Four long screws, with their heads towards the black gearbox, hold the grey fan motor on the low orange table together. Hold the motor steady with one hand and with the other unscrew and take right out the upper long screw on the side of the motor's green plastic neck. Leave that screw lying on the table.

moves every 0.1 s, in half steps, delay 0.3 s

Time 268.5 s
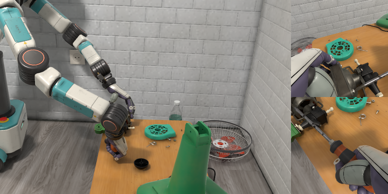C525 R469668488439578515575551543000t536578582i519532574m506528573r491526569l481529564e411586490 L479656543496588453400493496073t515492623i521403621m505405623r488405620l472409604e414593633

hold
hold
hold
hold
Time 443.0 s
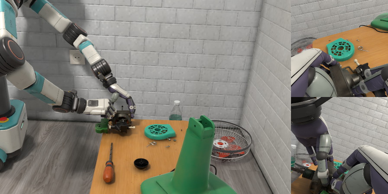C525 R470654537552578536585448489000t518540621i521555621m506534579r491530573l484531564e394574474 L479656544496588453400493496073t514492623i521403621m504405623r488405620l472409604e414593634

Rt499495503i501495499
Rt499497502i501496499
Rt499500500i501495499
Rt500502499
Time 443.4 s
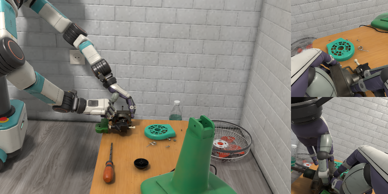C525 R470654537552578536585448489000t518539622i521557622m506534579r491530573l484531564e394574474 L479656544496588453400493496073t514492623i521403621m505404623r488405620l472409604e414593634

R498500498
R498500496i499498499
R498500494i498499500
R500500494i498501500
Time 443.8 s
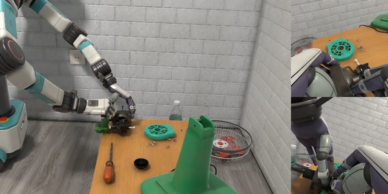C525 R471654537552578536585448489000t517538623i522555621m506534579r491530573l484531564e394574474 L479656544496588453400493496073t513492623i521403621m505404623r488405620l472409604e414593634

R500500494i499502501
Ri500502501
Ri501501500
hold
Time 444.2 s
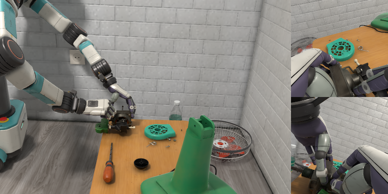C525 R470654536552578536585448489000t518539622i520553621m506534579r491530573l484531564e394573473 L479656544496588453400493496073t513492623i521403621m505404623r488405620l472409604e414593634

Rt499511496i500508502
Rt501518492i499505501
Ri499505501
Ri500505501
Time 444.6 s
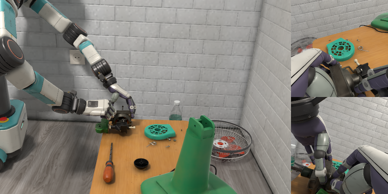C525 R470654536552578536585448489000t518539622i521555621m506534579r491530573l484531564e394573473 L479656544496588453400493496073t513492623i521403621m505404623r488405620l472409604e414593634

Ri500505500
Ri500505501
Ri500505500
Ri500505501
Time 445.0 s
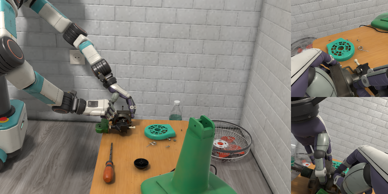C525 R470654536552578536585448489000t519551617i520563623m506535579r491530573l484531564e394573473 L479656544496588453400493496073t513492623i521403621m505404623r488405620l472409604e414593634

Rt499503498i500505500
Ri500505500
Ri500505500
Ri501505500
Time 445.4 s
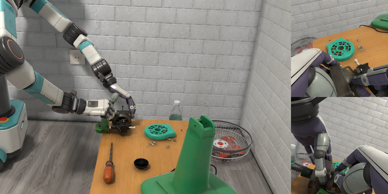C525 R470654536552578536585448489000t519554616i520571624m506535579r491530573l484531564e394573473 L479656544496588453400493496073t513492623i521403621m505404623r488405620l472409604e414593634

Ri501505500
Ri500505500
R498500502498498498500i500505500
R494500502496496496500i500505500
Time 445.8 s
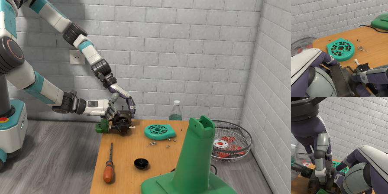C525 R470654536552578536585448489000t520554615i520576624m506535579r491530573l484531564e394573473 L479656544496588453400493496073t513492623i521403621m505404623r488405620l472409604e414593634

R486502501494494494500i500505500
R480502501492492492500i500505499
R478502503491490489500i500504499
R478500503491490489500
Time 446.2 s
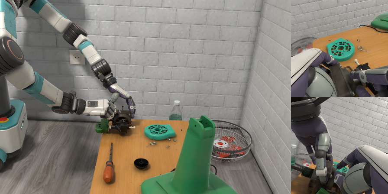C525 R469654536553577535584446492000t520554615i521583624m506535579r491530573l484531564e393573473 L479656544496588453400493496073t513492623i521403621m505404623r488405620l472409604e414593634

R482502505492492492500
R490502505494496494500
R496502504
R498502504
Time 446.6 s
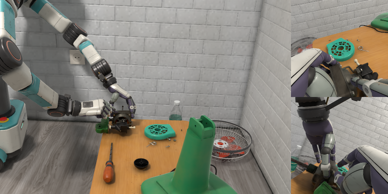C525 R465655536556576534580440500000t520554615i521587623m506535579r491530573l484531564e392573473 L479656544496588453400493496073t513492623i521403621m505404623r488405620l472409604e414593634

hold
hold
hold
R492504498
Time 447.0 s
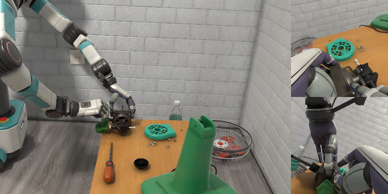C525 R464655537557575533579438503000t520554615i521587623m506535579r491530573l484531564e392574473 L479656544496588453400493496073t513492623i521403621m505404623r488405620l472409604e414593634

R486510497
R490512499
R498508500
R502506500
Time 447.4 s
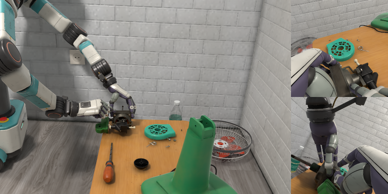C525 R463656537557575533579438503000t520554615i521587623m506535579r491530573l484531564e392575473 L479656544496588453400493496073t513492623i521403621m505404623r488405620l472409604e414593634

hold
Ri501502500
R500500500i501503499
hold
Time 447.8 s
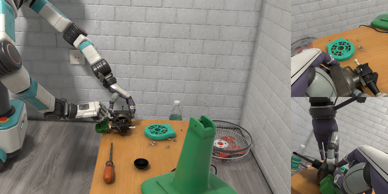C525 R462658537557575533579438503000t520554615i521588623m506535579r491530573l484531564e391576474 L479656544496588453400493496073t513492623i521403621m505404623r488405620l472409604e414593634

R500500500
Ri500502500
hold
R502500498i501502500
R502502498i501502500
R502502498i501502500
R502500498
R500500496i500502500
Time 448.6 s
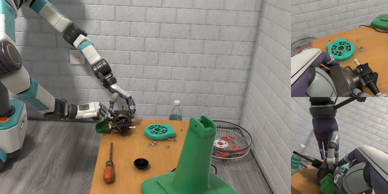C525 R462658537557575533579438503000t520554615i522590623m506535579r491530573l484531564e391576474 L480656544496588453400493496073t513491623i521402621m505404623r488405620l472409604e414593634

hold
Ri500502500
hold
hold
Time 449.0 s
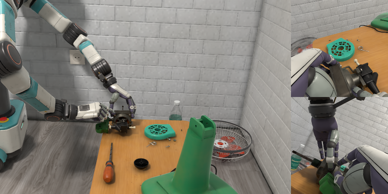C525 R463659536557575533579438503000t520554615i522592622m506535579r491530573l484531564e391576474 L479656544496588453400493496073t513491623i521402621m505404623r488405620l472409604e414593634

R500498498
R502496494
R507492490
R513488489502500500500
R521488491502502500500
R526488495502504500500
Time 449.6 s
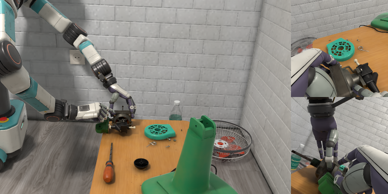C525 R463658536557575533579438503000t519554615i522594622m506535579r491530573l484531564e391576474 L479656544496588453400493496073t513491623i521402621m505404623r488405620l472409604e414593634

R530486498504504500500t500502499
R528486499504504500500t500502498
R520490499
R512494501
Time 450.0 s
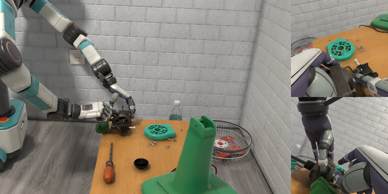C525 R468656534558574533579438501000t519555614i522594622m506535579r491530573l484531564e393574473 L479656544496588453400493496073t513491623i521402621m505404623r488405620l472409604e414593634

Rt500501499
hold
Rt500501499
hold
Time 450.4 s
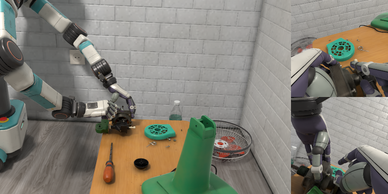C525 R472654534558574534579439499000t519557613i522594622m506535579r491530573l484531564e393574474 L479656544496588453400493496073t513491623i521402621m505404623r488405620l472409604e414593634

Rt503499500i499496501
Rt501486506i499489502
Rt501486505i500492501
Rt500487505i501492501
Rt499490503i500492501
Rt499493502i500492500
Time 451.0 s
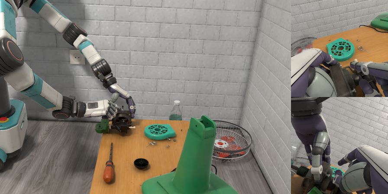C525 R472654534558574534579439499000t521554613i522589623m506534579r491530573l484531564e393574474 L479656544496588453400493496073t513491623i521402621m505404623r488405620l472409604e414593634

Rt499493503i500492500
Rt499494503i500494500
Ri499495500
Ri500495500
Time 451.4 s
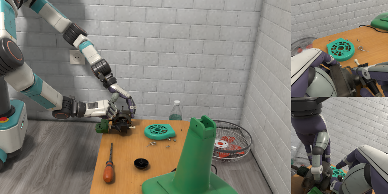C525 R472654534558574534579439499002t520538619i522577624m506534579r491530573l484531564e393574474 L479656544496588453400493496073t513491623i521402621m505404623r488405620l472409604e414593634

Ri500493500
Ri500493499
Ri499492499
hold
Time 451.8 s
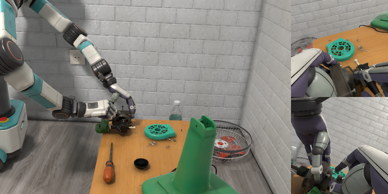C525 R472654534558574534579439499004t519534622i522571624m506534579r491530573l484531564e393574474 L479656544496588453400493496073t513491623i521402621m505404623r488405620l472409604e414593634

hold
R500498504
hold
R500500504
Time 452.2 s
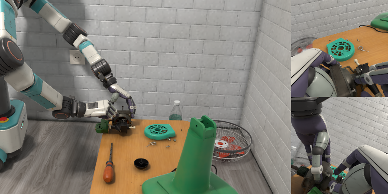C525 R472654534558574534579439499000t519533622i521562623m506534579r491530573l484531564e393574474 L479656544496588453400493496073t513491623i521402621m505404623r488405620l472409604e414593634

hold
hold
hold
R500500506502504498500
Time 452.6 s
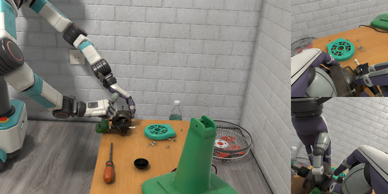C525 R472654534558574534579439499000t519533622i521561623m506534579r491530573l484531564e393574474 L479656544496588453400493496073t513491623i521402621m505404623r488405620l472409604e414593634

R499500512504506496500
R499502512504504496500e508510508
R500502508504504498500
R500500506
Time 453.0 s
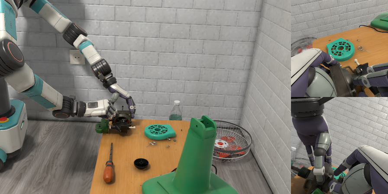C525 R472654535560573533578438497000t519533622i521561623m506534579r491530573l484531564e393575474 L479656544496588453400493496073t513491623i521402621m505404623r488405620l472409604e414593634

R498500504
R500500502500500498500
hold
hold
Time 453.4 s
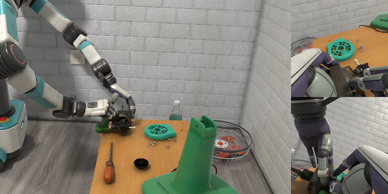C525 R472654537561572534577437493000t519533622i521561623m506534579r491530573l484531564e394577476 L479656544496588453400493496073t513491623i521402621m505404623r488405620l472409604e414593633

R500498500t502497501i500494499
Rt502508501
Rt503509500
Ri500497499
Ri500496499
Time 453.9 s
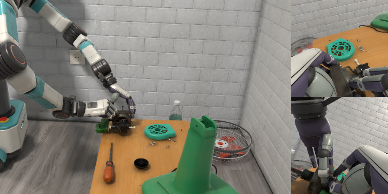C525 R472654537562571534577436493000t520533622i521558622m506534579r491530573l484531564e394577476 L479656544496588453400493496073t513491623i521402621m505404623r488405620l472409604e414593633

Ri500493498
Ri500494498
Ri500493498
Ri499494498
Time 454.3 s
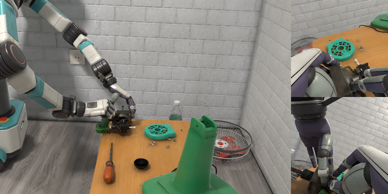C525 R472654537562571534577437494000t520535624i521558622m506534579r491530573l484531564e394577476 L480656544496588453400493496073t513491622i521402621m505404623r488405620l472409604e414592633

Ri499495499
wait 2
R500500498i499492498 Li500526503m501520500r499506501
R500500496
R500500494i499492498
R500502492t500507498
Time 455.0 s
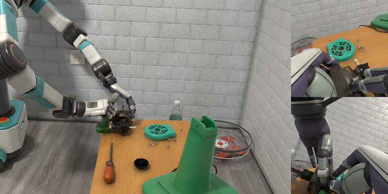C525 R472654537562571534577436494000t520535624i521557622m506534579r491530573l484531564e394577476 L480656544496588453400493496073t513491622i521402621m505404623r488405620l472409604e414592634

R500502492t499505499i501497499
R500500494t498504499i501502501
R500498496t498504499i501504501
Rt498503499
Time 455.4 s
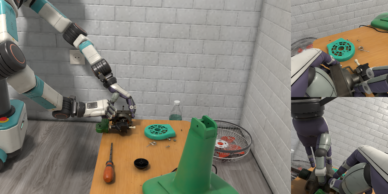C525 R472654536562571534577436494000t522538623i520551620m506534579r491530573l484531564e394577475 L480656544496588453400493496074t513491622i522401621m505404624r488404620l472409604e414593634

Rt498502499i500502500 Lt503456486m500521499
hold
Rt499495500i499505501
Rt500493500i500505501
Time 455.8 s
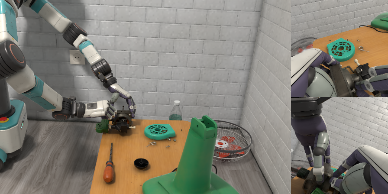C525 R472654535562571534577436493000t520541623i521555621m506534579r491530573l484531564e394576475 L480656544496588453400493496074t513491622i522401621m505404624r488404620l472409604e414593634

hold
hold
hold
Ri500499500
hold
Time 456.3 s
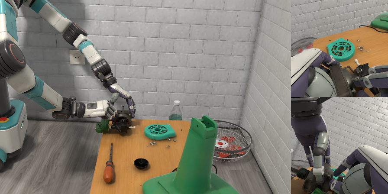C525 R472654535562571534577436493000t519536622i521560622m506534579r491530573l484531564e394576475 L480656544496588453400493496074t513491622i522401621m505404624r488404620l472409604e414593634

Ri499500500
Ri500501500
hold
Lt504456486i498527503
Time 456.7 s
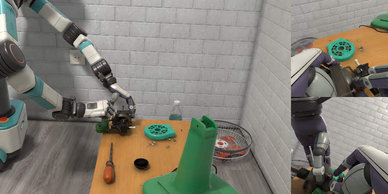C525 R472654535562571534577436493000t519535622i521559622m506534579r491530573l484531564e394576475 L480656544496588453400493496074t513491622i522401621m505404624r488404620l472409604e414593634

Ri500499500
hold
R500500500500500502500
R500498504496496508500i500501500
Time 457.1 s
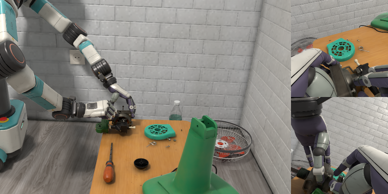C525 R472654535562571534577436493000t519535622i521560622m506534579r491530573l484531564e394576475 L480656544496588453400493496074t513491622i521401621m505404624r488404620l472409604e414593634

R502496508493492512500i500501500
R504496508493492514500
R504498506493492512500
R502498506496494508500i500499500
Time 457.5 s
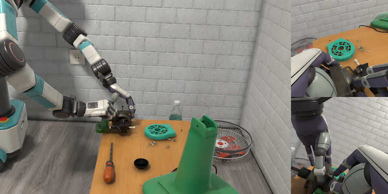C525 R472654536558574533579439496000t519535622i521560622m506534579r491530573l484531564e394575475 L479656544496588453400493496074t514491623i521401621m504404624r488405620l472409604e414593634

Ri500498500
Ri500499500
Ri500501500
Lm501519499
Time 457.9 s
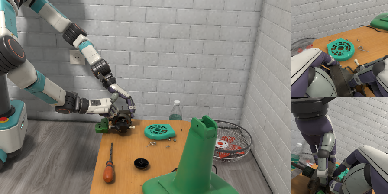C525 R472654537551579533584445502000t519535622i521559622m506534579r491530573l484531564e395572474 L479656544496588453400493496074t514492623i521402621m504405624r488405620l472409604e414593634

hold
hold
Ri500501500
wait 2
Ri500498500
Ri500495499
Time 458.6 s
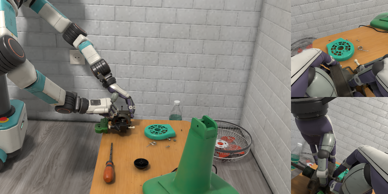C525 R472654537551579533584445502000t519534622i521560622m506534579r491530573l484531564e395572474 L479656544496588453400493496074t514492623i521402621m505405624r488406620l472409604e414593634

hold
Rt501501500i500495499 Lt502454486i500526503m501518499r500504500
Rt501501499i499498499
Ri499502500
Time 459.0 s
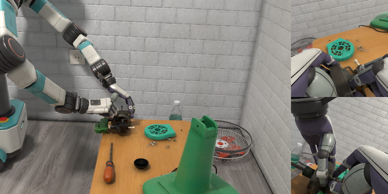C525 R472654537551579533584445502000t519534622i521557622m506534579r491530573l484531564e395572473 L479656544496588453400493496074t514492623i521402621m505405624r488406620l472409604e414593634

Ri500507502 Lt502454485r499505501
R500498500i501508502
Rt501500500i501508501
R500498500t502500501i501504501
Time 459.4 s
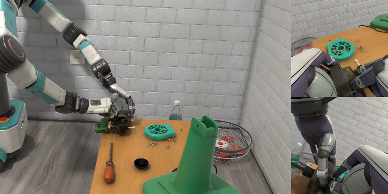C525 R472654537551579533584445503000t520534622i520556621m506534579r491530573l484531564e395572474 L479656544496588453400493496074t514493623i522403621m505405624r488406620l472409604e414593634

Ri500499500
Rt501500501i500497499
Rt502500501i500499500
Rt505503500i500494499
Rt503505499i500495499
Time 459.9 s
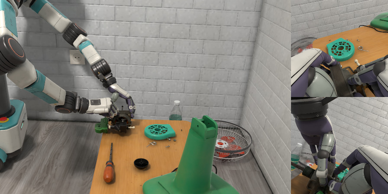C525 R472654537551579533584445502000t521534623i521563623m506534579r491530573l484531564e395572473 L479656544496588453400493496074t514492623i522403621m505405624r488405620l472409604e414593634

Rt501507498i500494499
Rt499508497
Rt499508497
R500498500t499507496
Ri499498499
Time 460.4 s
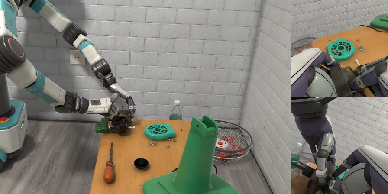C525 R472654537551580533584445503000t521537623i521556621m506534579r491530573l484531564e395572473 L479656544496588453400493496074t513492623i522403621m505405624r488405620l472409604e414593634

Rt500505497i499497499
Rt500504499i499496499
Rt501502500i500495499
Rt501502501
hold
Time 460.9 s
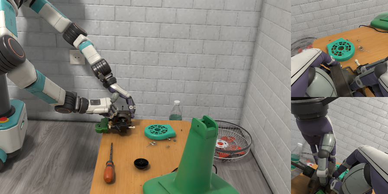C525 R472654537551579533584445503000t520538621i521556621m506534579r491530573l484531564e395572473 L479656544496588453400493496074t513492623i522403621m505405624r488405620l472409604e414593634

hold
R498500500500500494500
R498502498501500484500
R496504498501500480500
R496502500501500478500
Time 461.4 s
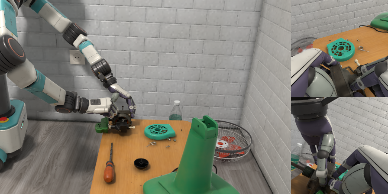C525 R472653537552579533583445502000t521536623i521554621m506534579r491530573l484531564e395572473 L480656544496588453400493496074t513492623i522403621m505405624r488405620l472409604e414593634

R496502500499500478500
R498502498499500478500
R498502498501500484500
R500502496
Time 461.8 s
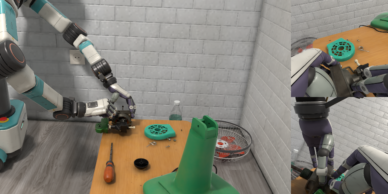C525 R472653537563570533574432502000t521536623i521554621m506534579r491530573l484531564e394576475 L480656544496588453400493496074t513492623i522403621m505405624r488405620l472409604e414593634

R500500496t497500499i500503501
Rt496500498i501505501 Lt504454485i498526502m500518499r500505500
Rt496500498i501506501
Rt499500500i500501500
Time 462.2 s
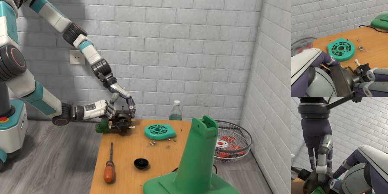C525 R472654536569564534567426502000t521537623i521553621m506534579r491530573l484531564e393580477 L480656544496588453400493496074t513492623i522403621m505405624r488405620l472409604e414593634

Rt497495501i500504501 Lr500506501
Ri499505501
Ri500507501
hold
